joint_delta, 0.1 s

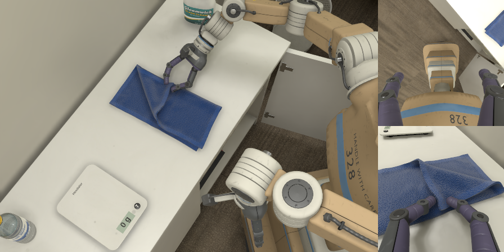R joints 2 53 13 74 -56 8 121, 457 -493 754, 73 40 -56, 48 -88 -1, 18, tips 0 -17 146, 0 17 147. L joints 156 -18 -144 67 4 85 -46, 362 -8 1111, -7 0 -100, 0 -100 0, 126, tips 0 75 146, 0 -74 147. Torso joints 412. Camera 490 146 1996, -5 -37 -93, -98 20 -3

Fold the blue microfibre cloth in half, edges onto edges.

R500500500500500500500490t500505500i500494499
